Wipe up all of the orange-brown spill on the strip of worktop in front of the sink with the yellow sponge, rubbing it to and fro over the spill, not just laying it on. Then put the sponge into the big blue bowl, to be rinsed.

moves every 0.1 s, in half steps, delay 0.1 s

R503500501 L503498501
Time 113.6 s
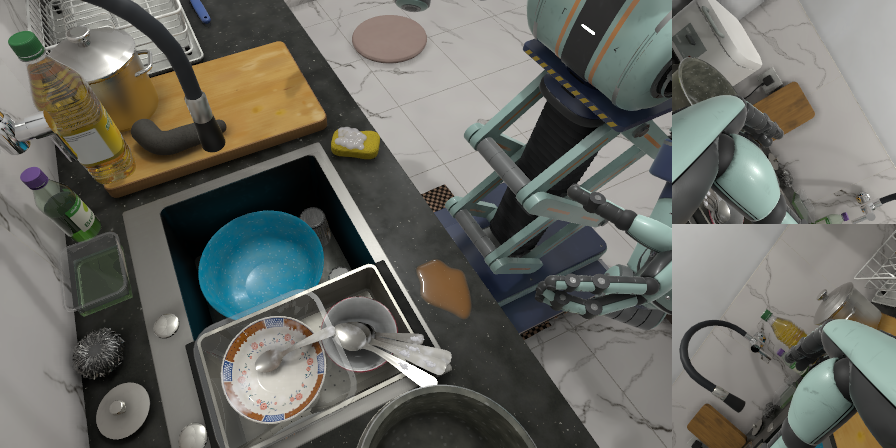C557 R491599442494506400400499506096t515488623i521606624m504606625r487607622e550658537 L558599309410497543543491590096t515512623i521394624m504394625r487393622e624679325

L497498503496500499500
R503498503 L489496506489500499500
L473494513475498500500
L454490521460498499500
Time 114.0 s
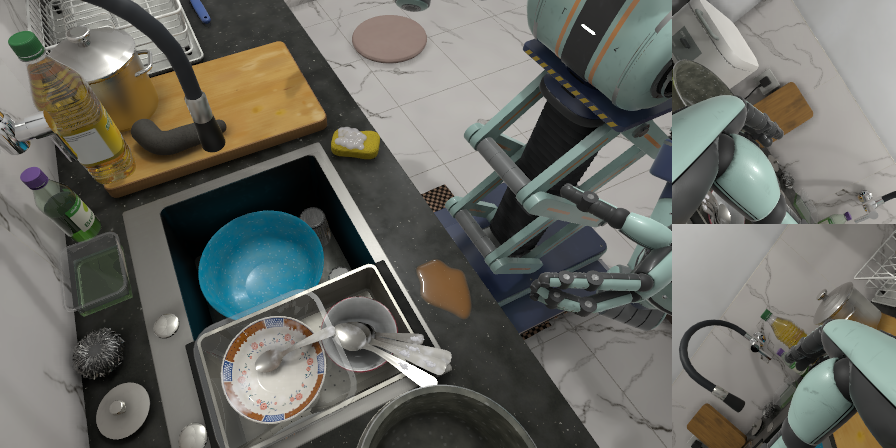C557 R491599442494506400400499506096t515488623i521606624m504606625r487607622e550658537 L556599310410500543543496590096t515512623i521394624m504394625r487393622e624679325

L439490531446498497500
L428490538438498497500
L426492543432498499500
L430492542431498502500
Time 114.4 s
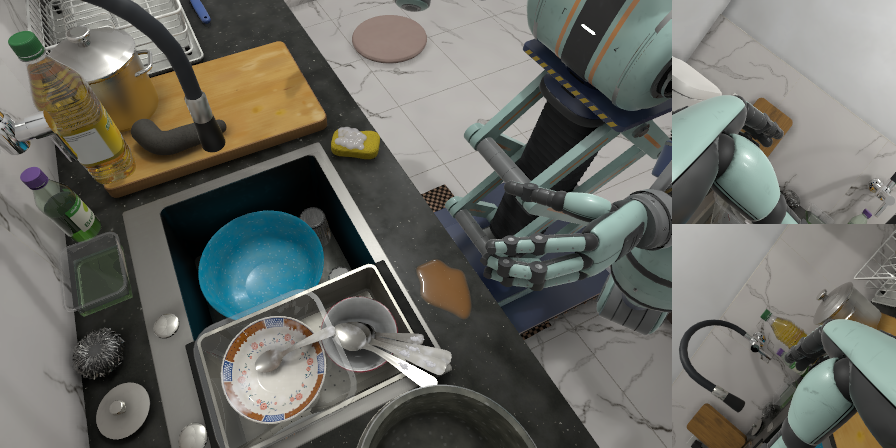C557 R491599442494506400400499506096t515488623i521606624m504606625r487607622e550658537 L542598317409519537542532585096t515512623i521394624m504394625r487393622e623676323

L432494543429498502500
L435496545431500502500
L438498548432500504500
L442500549432500506500
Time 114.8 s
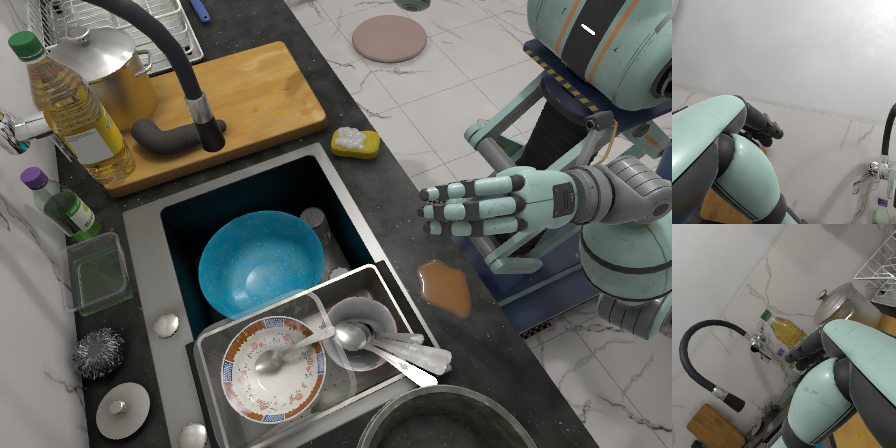C557 R491599442494506400400499506096t515488623i521606624m504606625r487607622e550658537 L526598325409535522541571558096t515512623i521394624m504394625r487393622e620672319

L447502549432502506500
L451504550432504506500
L455506549434504505500
L457508550432504506500
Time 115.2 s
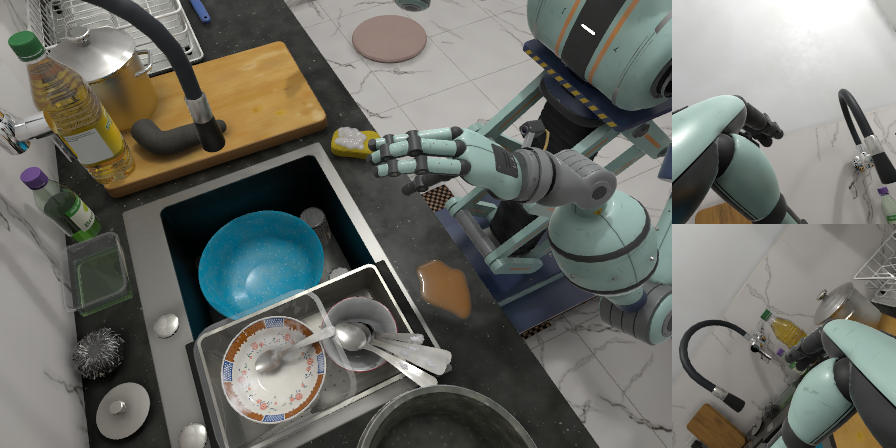C557 R491599442494506400400499506096t515488623i521606624m504606625r487607622e550658537 L514600335408538504538591515096t515512623i521394624m504394625r487393622e618667316

L463508552432506506500
L467510553432508506500
L469512552432510506500
L471514554434512505500
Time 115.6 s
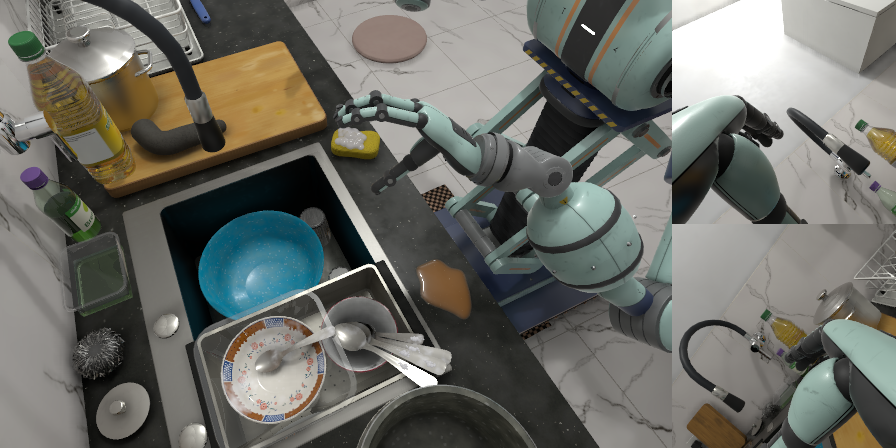C557 R491599442494506400400499506096t515488623i521606624m504606625r487607622e550658537 L506602346406533489534588466096t515512623i521394624m504394625r487393622e617658310

L476516554434512503500
L478518556434512503500
L483520558433514501500
L488524559434516499500
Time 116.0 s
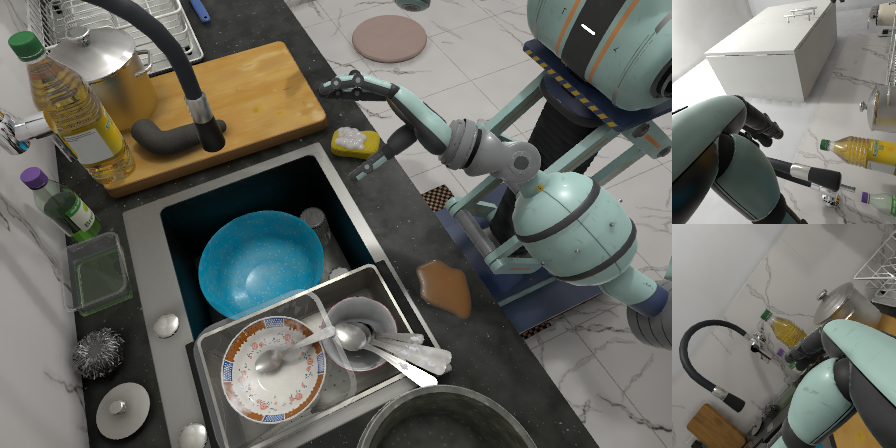C557 R491599442494506400400499506096t515488623i521606624m504606625r487607622e550658537 L499606357404523483527560425096t515512623i521394624m504394625r487393622e614644304

L492526558435516494500
L495528561434516490500
Re491500490 L500530559438518485500e465378507
L506532561441518475500e459378522
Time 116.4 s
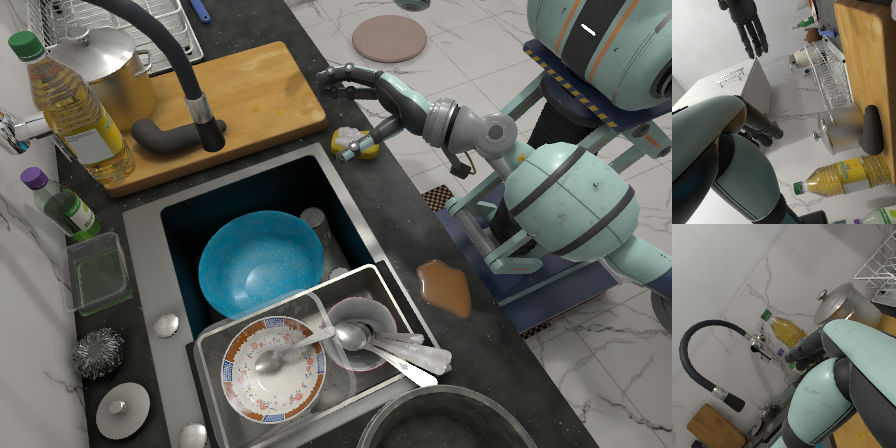C557 R491599442494506400400499506096t515488623i521606624m504606625r487607622e550658537 L497613370403518484519515403096t515512623i521394624m504394625r487393622e610623301

L512532561449518468500
L516532560460516463500
L517528551474512460500
L518524547485508454500
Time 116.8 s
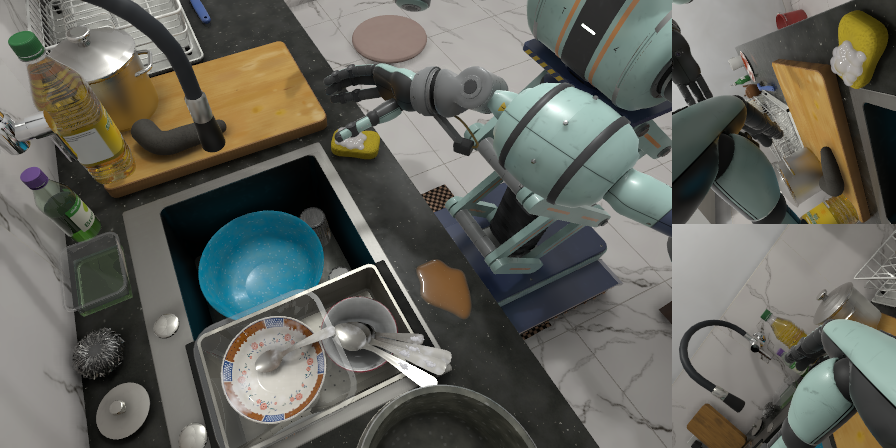C557 R491599442494506400400499506096t515488623i521606624m504606625r487607622e551658537 L499621381408536486506478403096t515512623i521394624m504394625r487393622e603598306

L517522545494506449500
L515522546503506444500
L513522544512506441500
L512522542520506439500
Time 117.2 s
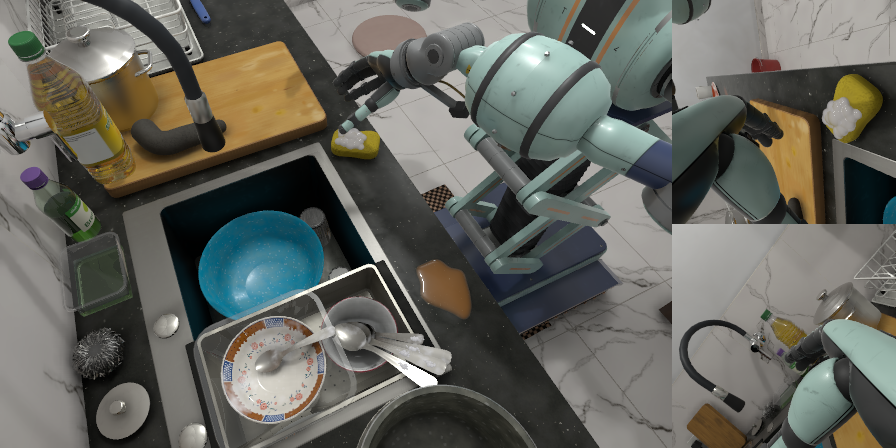C557 R491599442494506400400499506096t515488623i521606624m504606625r487607622e550658537 L502627390427567489493476403096t515512623i521394624m504394625r487393622e594588316

L512518536522506444500
L509512528520504453500
L509508520516502465500e459530537
L506504513510502480500
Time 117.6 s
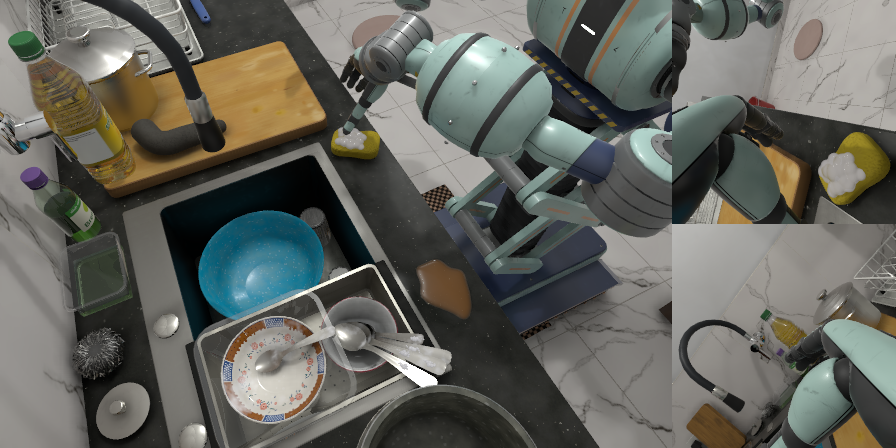C557 R491599442494506400400499506096t515488623i521606624m504606625r487607622e550658537 L505632397457590503483495402096t515512623i521394624m504394625r487393622e584594323

L504500507505502490500
hold
hold
hold
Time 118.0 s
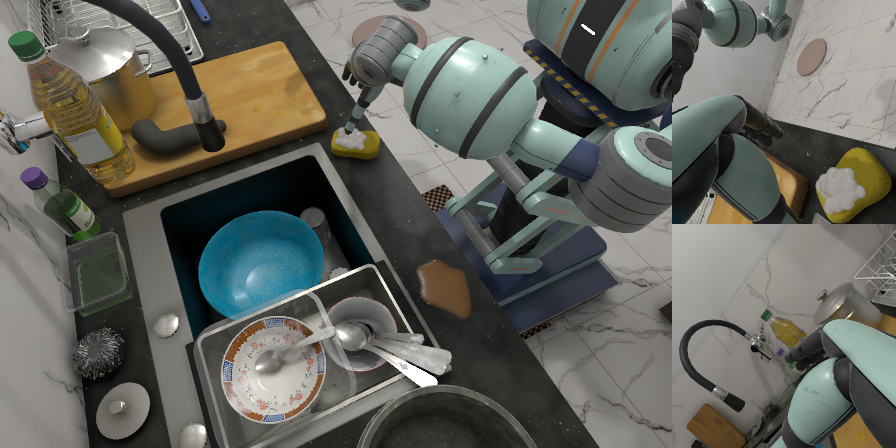C557 R491599442494506400400499506096t515488623i521606624m504606625r487607622e550658537 L505632399464593506482500402096t515512623i521394624m504394625r487393622e582596326

hold
hold
L504498501
hold
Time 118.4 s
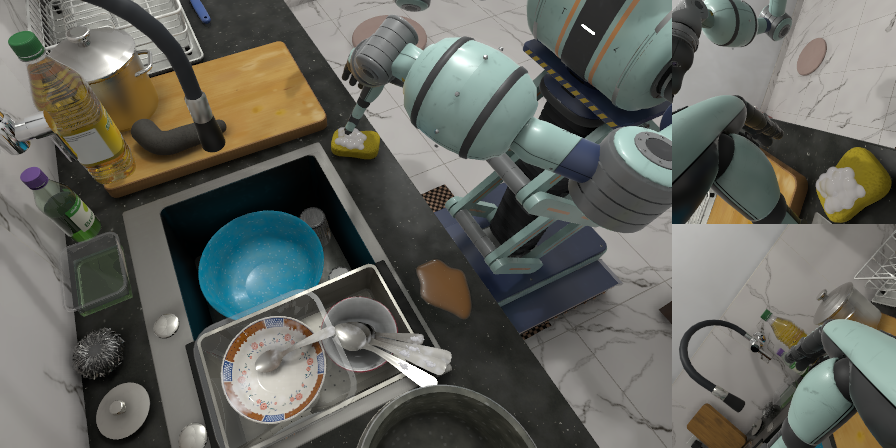C557 R491599442494506400400499506096t515488623i521606624m504606625r487607622e550658537 L505632399464593506482500402096t515512623i521394624m504394625r487393622e582596326

L504498501
hold
hold
L506530504500498500500t500498501i500502501m500502500r500502500
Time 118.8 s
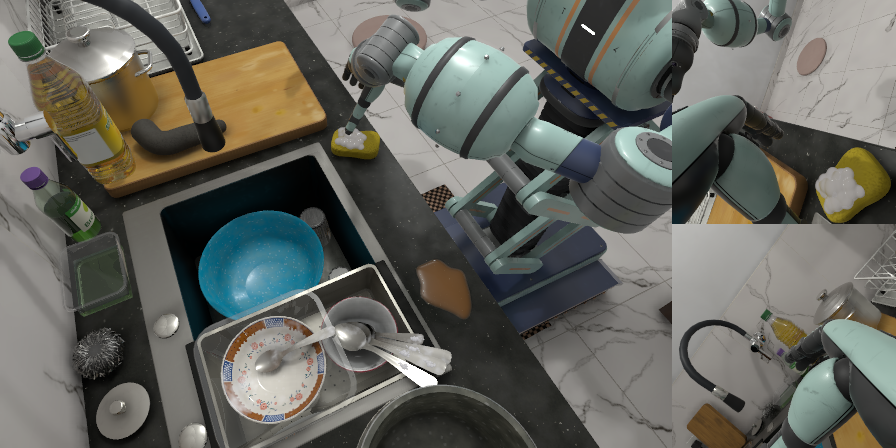C557 R491599442494506400400499506096t515488623i521606624m504606625r487607622e550658537 L505632399464593506482500402096t515512623i521394624m504394625r487393622e582596326

L509562510t500495501i500505501m500506500r500506500
L509586510500498500500t500492501i500508501m500509500r500509500e489550499
L506590506502498499500t500490501i500510500m500510500r500510500e493550498
L506574504t500490500i500510500m500510500r500510500
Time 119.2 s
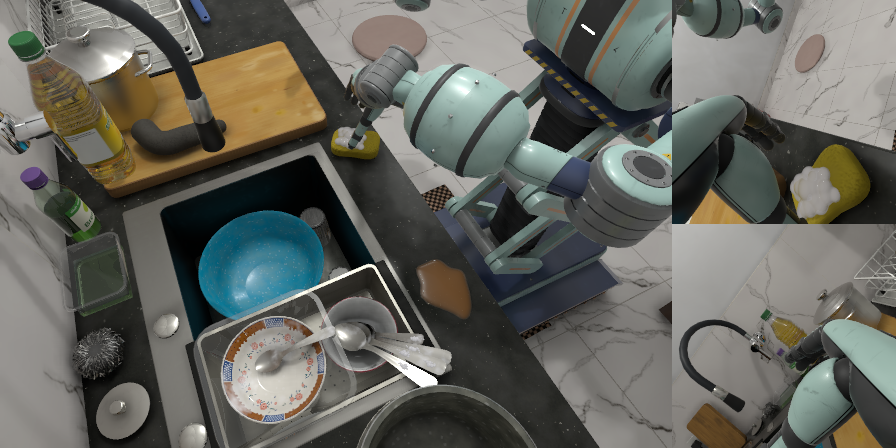C557 R491599442494506400400499506096t515488623i521606624m504606625r487607622e550658537 L506646400464593506483500401089t515505624i521402626m504401625r488401622e582601324

L503548503t500489500i500510500m500511500r500510500
L503522501t500489500i500510500m500511500r500511500
Lt500489500i500511500m500511500r500511500
Lt500489500i500511500m500511500r500511500
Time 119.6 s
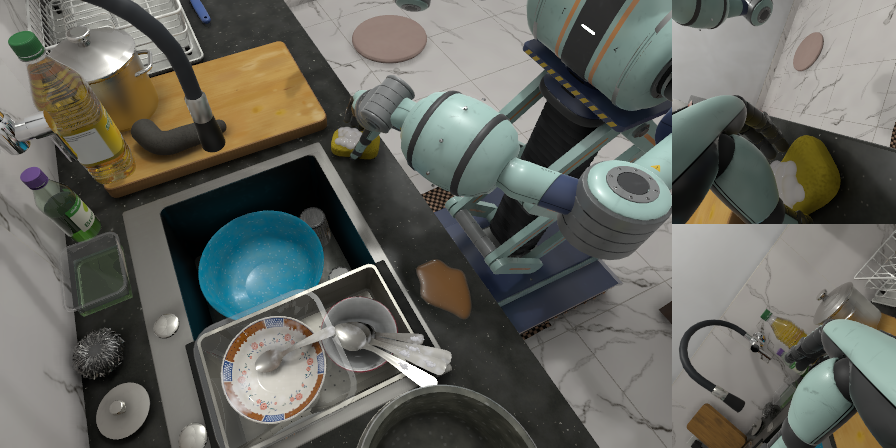C557 R491599442494506400400499506096t515488623i521606624m504606625r487607622e550658537 L507655400464593507484501401062t515492625i521415625m504415625r488414622e581607323

Lt500490500i500511500m500511500r500511500
L503498501t500490500i500511500m500511500r500511500
L503500501t500490500i500505500m500505500r500505500
Li500506500m500506500r500505500
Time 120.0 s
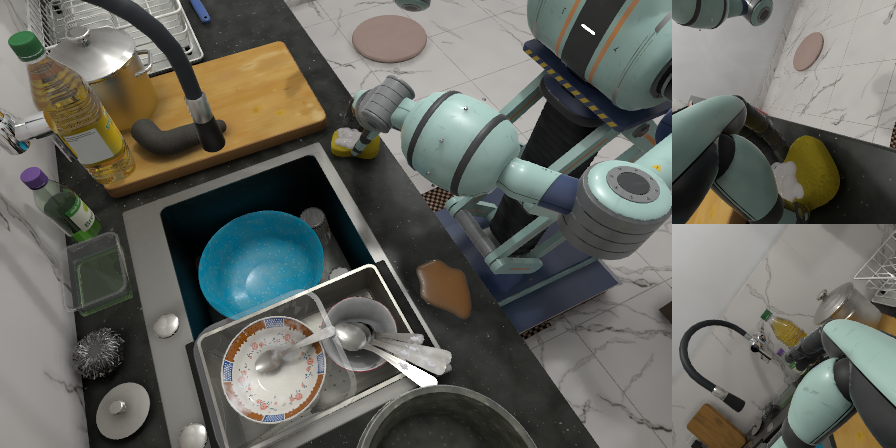C557 R491599442494506400400499506096t515488623i521606624m504606625r487607622e550658537 L507655400464593507484501401042t515484625i521426626m504427626r488427622e581607323

Lt500496499i500504499m500503499r500506500
Lt501489498i500510499m500506499r500508500
L503500501t501482496i500513497m500507498r500507500
Lt501481496i500513497m500507498
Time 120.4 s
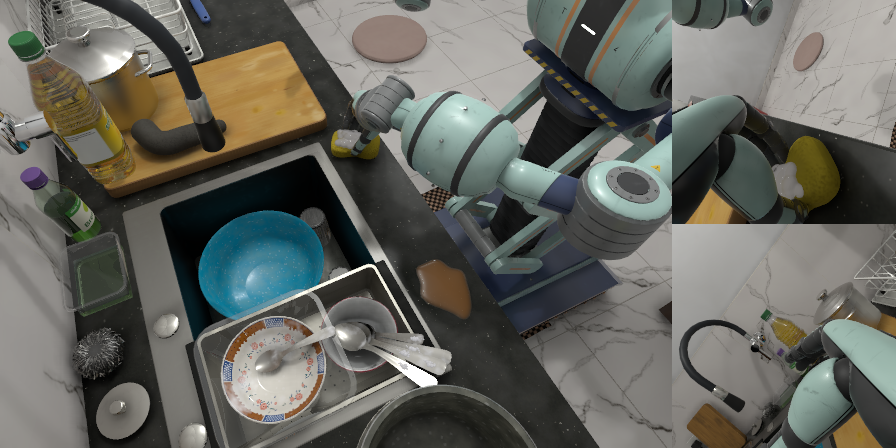C557 R491599442494506400400499506096t515488623i521606624m504606625r487607622e550658537 L507655400464593507483501401036t516481625i521430626m504430625r487433622e581607323

Lt501482496m500506498r500504499
Li499509498m500506499r500504499
hold
Lt500489497r500503500
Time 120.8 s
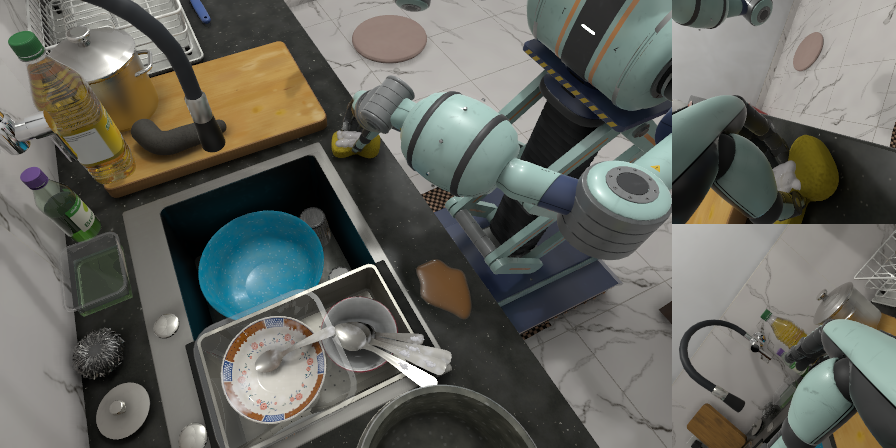C557 R491599442494506400400499506096t515488623i521606624m504606625r487607622e550658537 L507656400464593507484501401024t516474624i521435625m504434625r487436622e581607323

L504494499t500493498i500505499r500504500
L506482494t499495500i501504500m500502500
L513466481498496501500t499497500i501503500
L525450460498492501500t499497500
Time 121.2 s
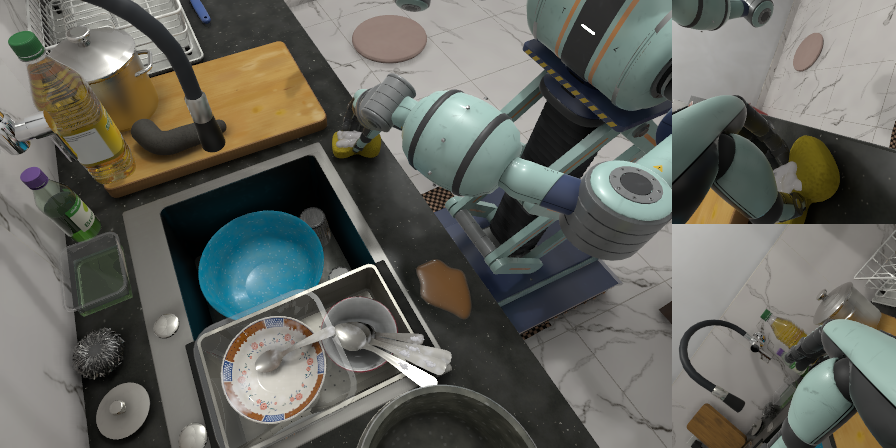C557 R491599442494506400400499506096t515488623i521606624m504606625r487607622e550658537 L507653399464593506484501401027t516477624i521434625m504435625r487438622e582606323

L534448438500486500500r501503499e541480459
L541464419500478500500e556482448
L546482409500472500500t499494499i500503499e569492441
L548494408500468500500t499494499e572500445
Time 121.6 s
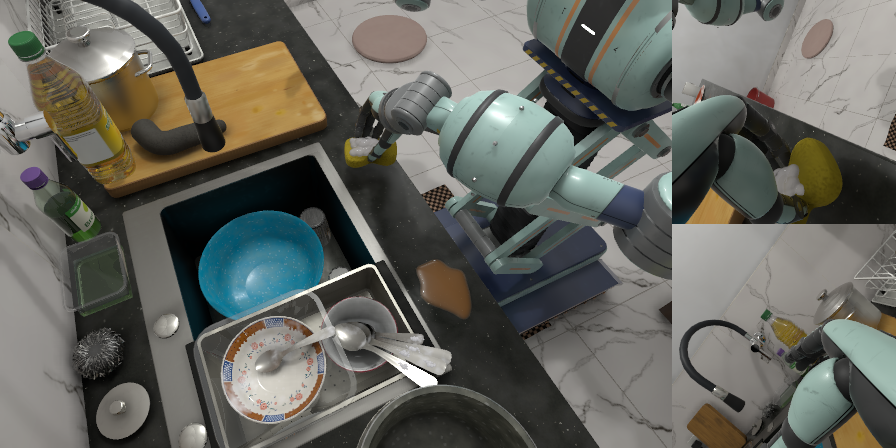C557 R491599442494506400400499506096t515488623i521606624m504606625r487607622e550658537 L514645384463593501497500400030t516480625i521434626m504435625r488439622e592600313

L547500407500468500500t499494499e577506447
L547504407500470500500e575510454
L548506408500470500500t499494499e575512460
L548512408499470498500e573510467
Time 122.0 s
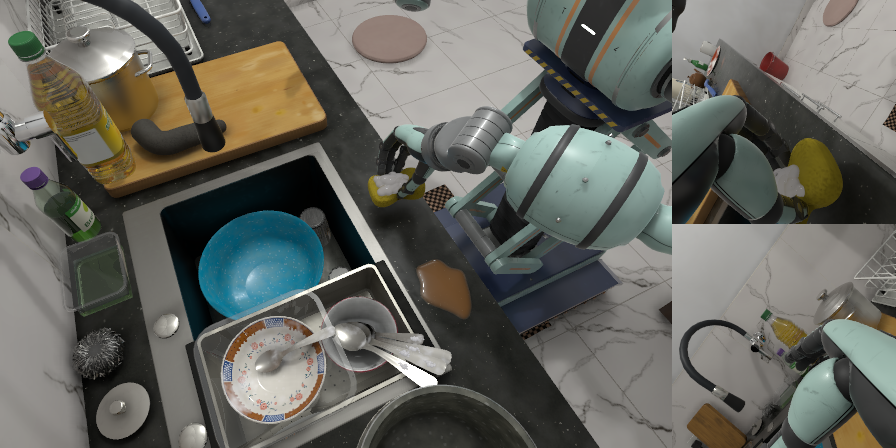C557 R491599442494506400400499506096t515488623i521606624m504606625r487607622e550658537 L524645364464593493520501402032t516481625i521434626m504435625r488439622e611599301

L545518412499472498500
L542526417500476500500
L538532429500484500500
L530532444
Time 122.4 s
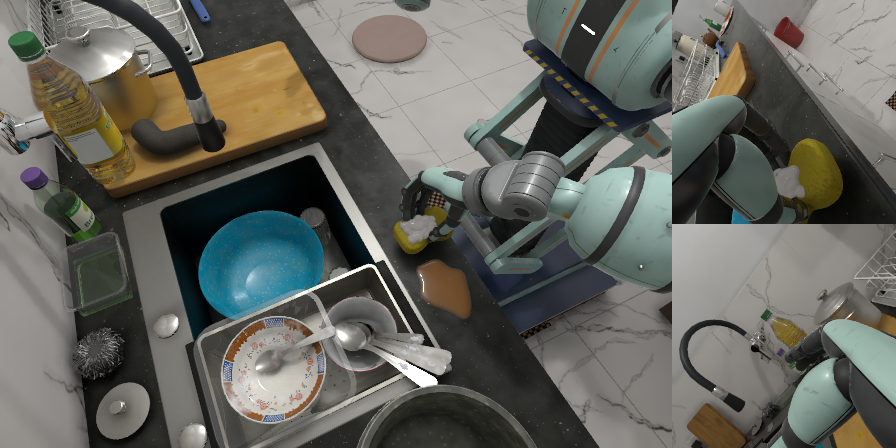C557 R491599442494506400400499506096t515488623i521606624m504606625r487607622e550658537 L533650345466593487539501408032t516482625i521434626m504435625r488439622e630602294

L522526463
L512518479
L507510489497500499500
L505502496
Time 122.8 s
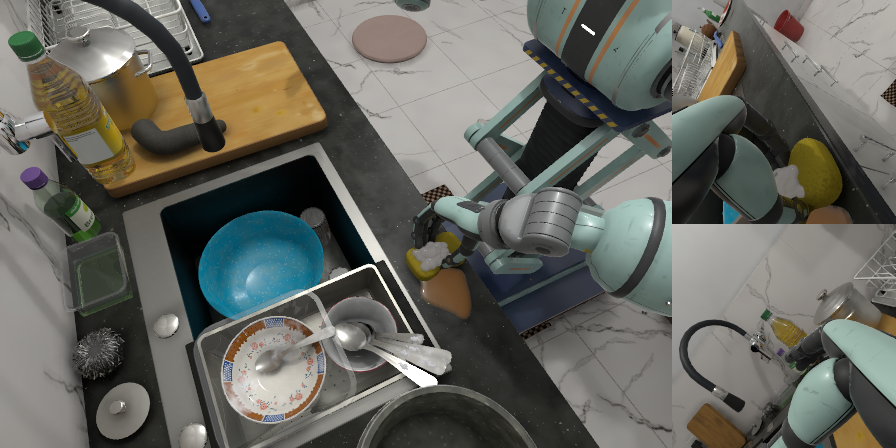C557 R491599442494506400400499506096t515488623i521606624m504606625r487607622e550658537 L536655338466593486540501408032t516482625i521433626m504435625r488439622e638607292

hold
hold
L502500499
L510500484
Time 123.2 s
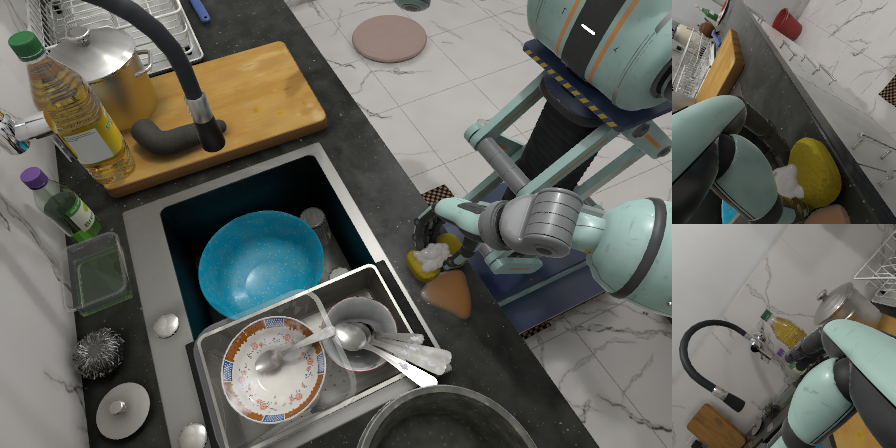C557 R491599442494506400400499506096t515488623i521606624m504606625r487607622e550658537 L537655337466593485540500408032t515482625i521433626m504435625r488439622e638607292

L519502462
R504498501 L529502442
L535502427
L536502423
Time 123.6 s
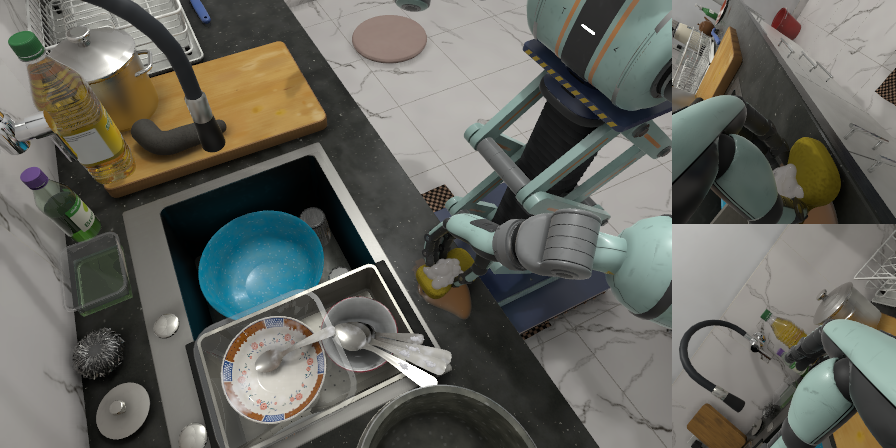C557 R491599442494506400400499506096t515488623i521606624m504606625r487607622e550658537 L541656328466593485540500408032t515481625i521433626m504435625r488439622e643608292

L536502423
L532502431
L527502443
L504502480
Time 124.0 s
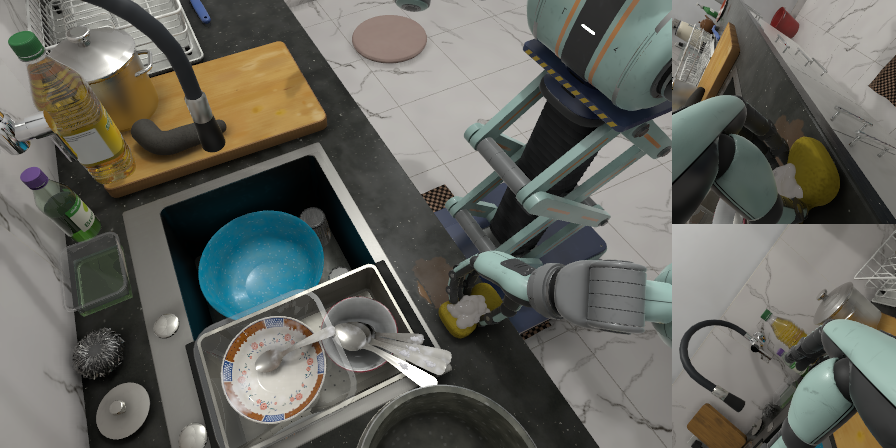C557 R491599442494506400400499506096t515488623i521606624m504606625r487607622e550658537 L547656313466593485540500408032t515481625i521433626m504435625r488439622e653611292

L477502520
L454502553
L446502573
L449502582
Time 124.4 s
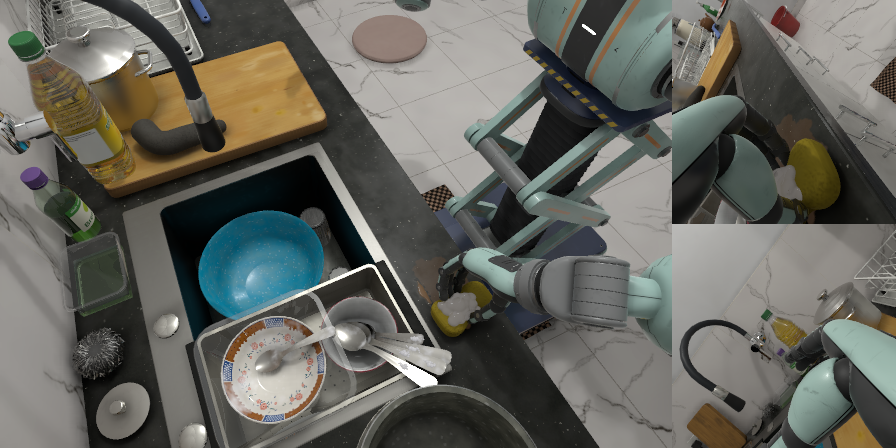C557 R491599442494506400400499506096t515488623i521606624m504606625r487607622e550658537 L542656318466593485540500408033t515483625i521434625m504436625r488440622e649611291

L459500585i500502500
L469500580
L476500567
L492502526
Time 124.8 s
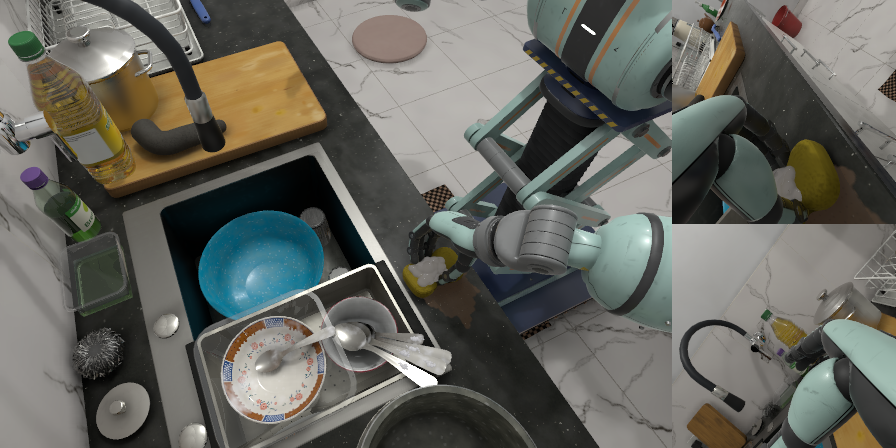C557 R491599442494506400400499506096t515488623i521606624m504606625r487607622e550658537 L534656333467593485540499408033t515483625i521434626m504436625r488440622e637610292

L512502479
L528502444
L536502423
L539502415
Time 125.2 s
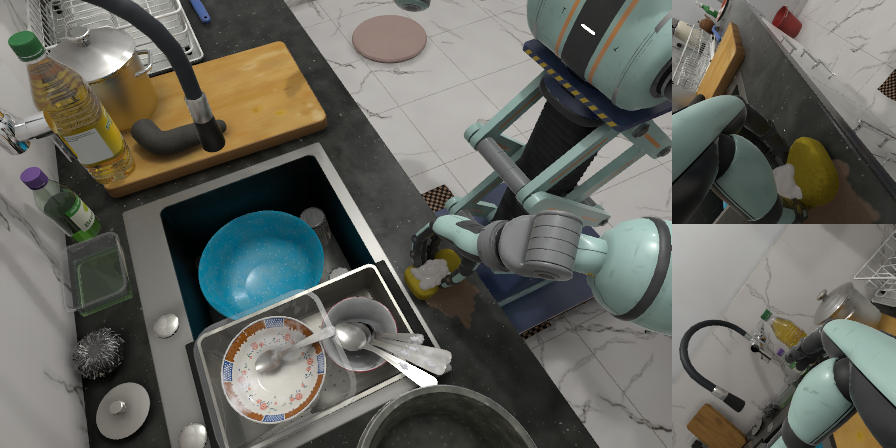C557 R491599442494506400400499506096t515488623i521606624m504606625r487607622e550658537 L536656328466593485540500408032t515482625i521433626m504435625r488439622e638611292

L539502415
L536504423
L529502440
L516504492
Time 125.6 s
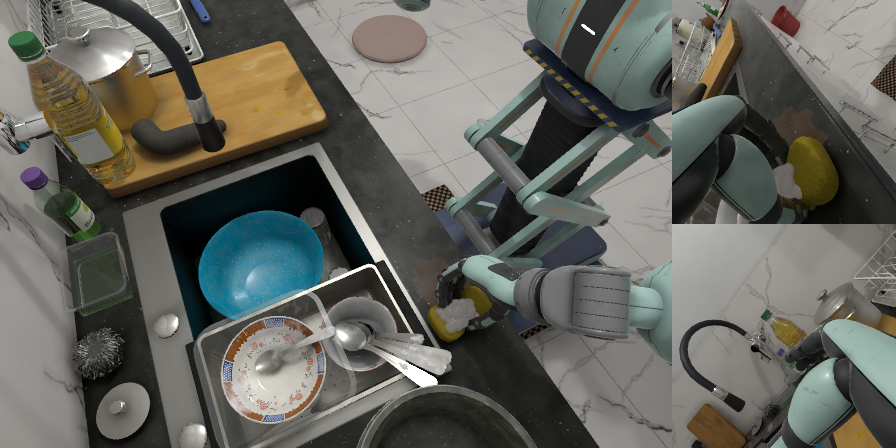C557 R491599442494506400400499506096t515488623i521606624m504606625r487607622e550658537 L543656311466593485540500408032t515482625i521433626m504435625r488439622e649613291

L500504552
L486502593
L476500607
L471502602
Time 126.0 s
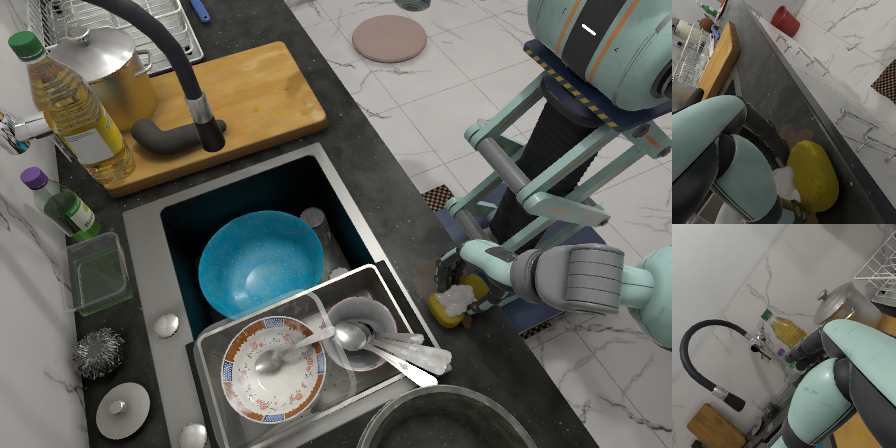C557 R491599442494506400400499506096t515488623i521606624m504606625r487607622e550658537 L542656322466593485540500408033t514483625i521434626m504436625r488439622e648613291

L469502590
L487500538
L514500472
L535502427
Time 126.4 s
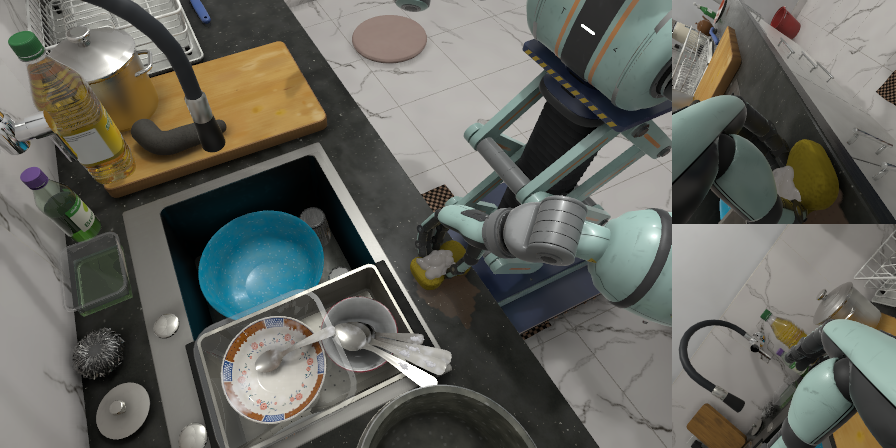C557 R491599442494506400400499506096t515488623i521606624m504606625r487607622e550658537 L538656334466593485540499408033t514482625i521434626m504435625r488439622e639613292

L543502408
L543502408
L535504421
L503504472
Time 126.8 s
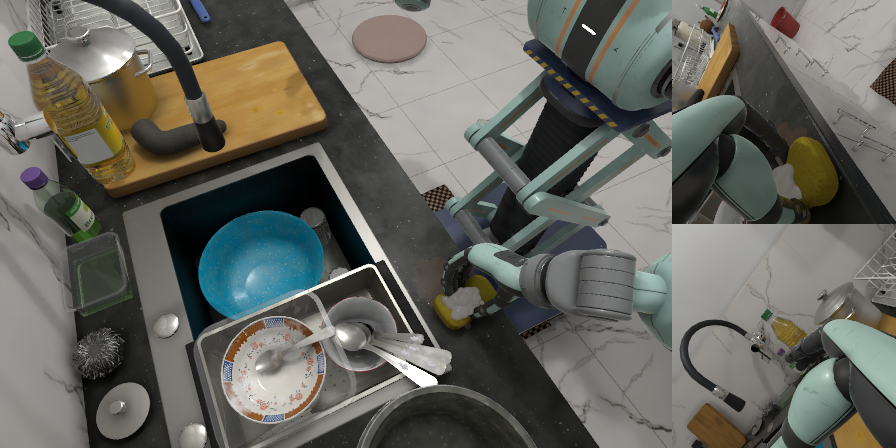C557 R491599442494506400400499506096t515488623i521606624m504606625r487607622e550658537 L546656316466593485540500408032t515482625i521433626m504435625r488439622e651615291

L468502525
L449502568
L443502588
L450502592
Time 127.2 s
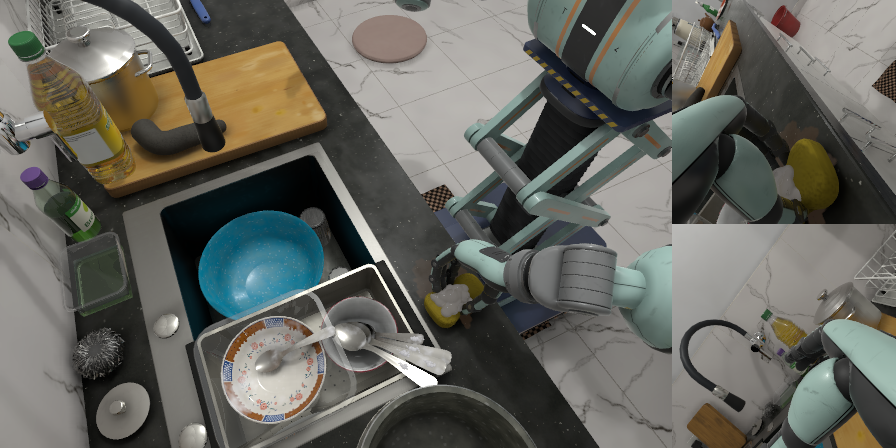C557 R491599442494506400400499506096t515488623i521606624m504606625r487607622e550658537 L540656322466593485540500408033t515483625i521434626m504436625r488440622e646615291

L464500583
L494500540
L525502487
L547502451
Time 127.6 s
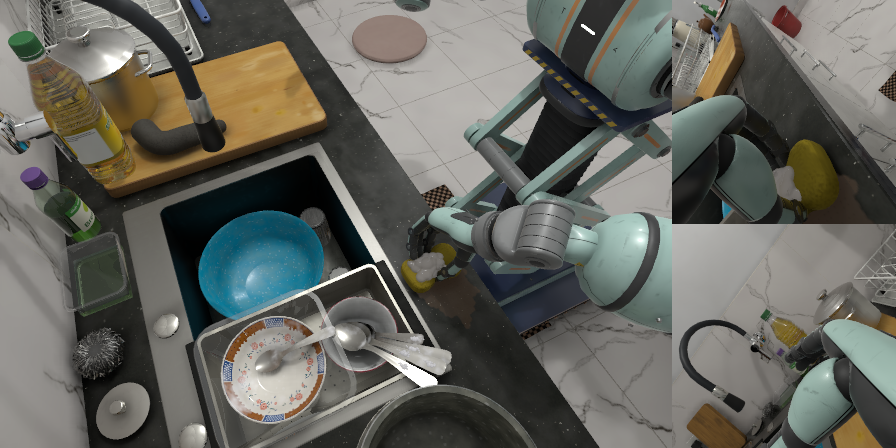C557 R491599442494506400400499506096t515488623i521606624m504606625r487607622e550658537 L535656333466593485540499408033t514483625i521434626m504435625r488440622e636615292

L559502430502500499500
L555502419
L545504413
L535504421
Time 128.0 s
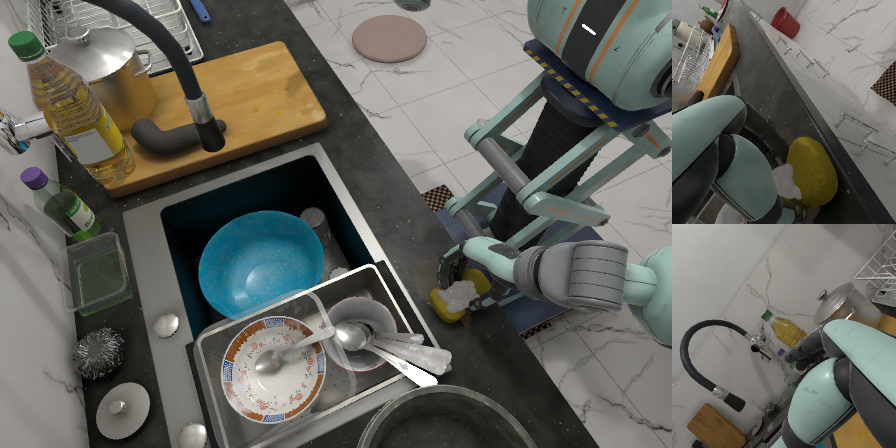C557 R491599442494506400400499506096t515488623i521606624m504606625r487607622e550658537 L545656318466593486540500408032t515482625i521433626m504435625r488439622e649616291

L531504433
L522502457
hold
hold
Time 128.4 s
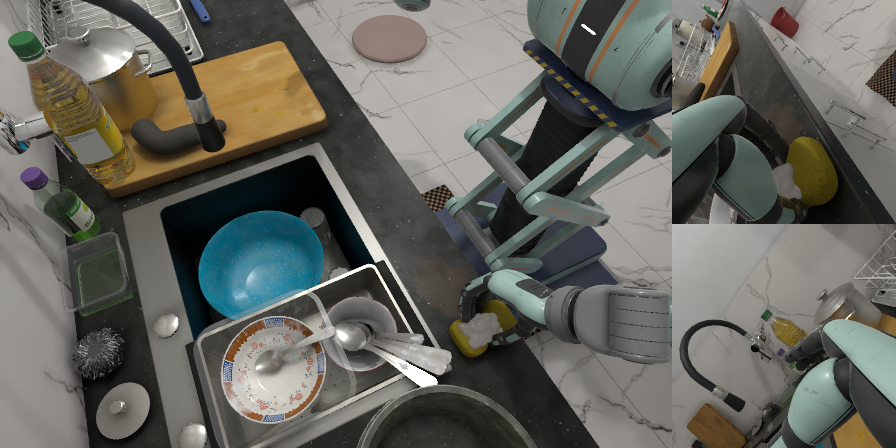C557 R491599442494506400400499506096t515488623i521606624m504606625r487607622e550658537 L550656307466593486540501408032t515481625i521433626m504435625r488439622e656616292

hold
L499490509
L496476518
L483460539502494499500
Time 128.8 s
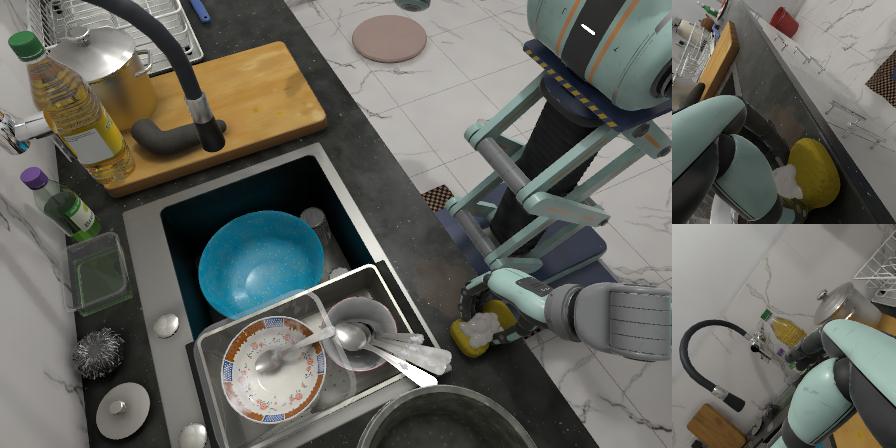C557 R491599442494506400400499506096t515488623i521606624m504606625r487607622e550658537 L550655308467593486540500408033t515482625i521433626m504435625r488439622e656616292

L473448559502486499500
L465452573503476497500
L461462578505468496500
L456474582507464496500
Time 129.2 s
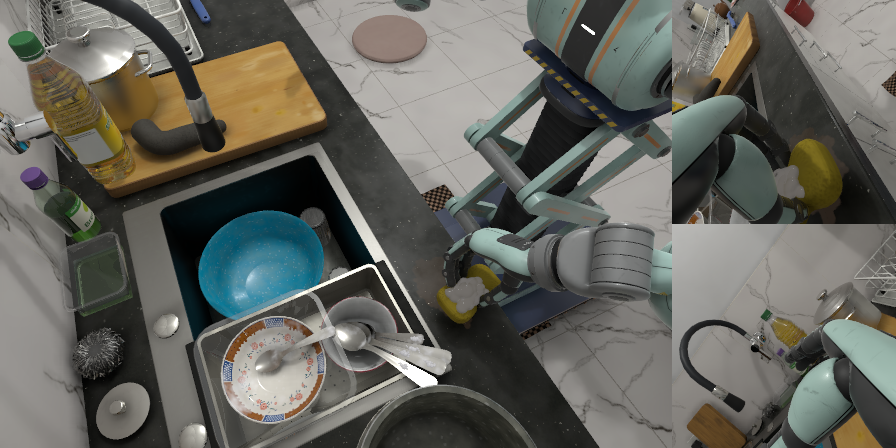C557 R491599442494506400400499506096t515488623i521606624m504606625r487607622e550658537 L544646320471594483552501414033t515482625i521433626m504435625r488440622e650614291

L454484583507464496500e414486507
L452490583507464496500e408480514
L451494581507464496500
L447498574506464494500
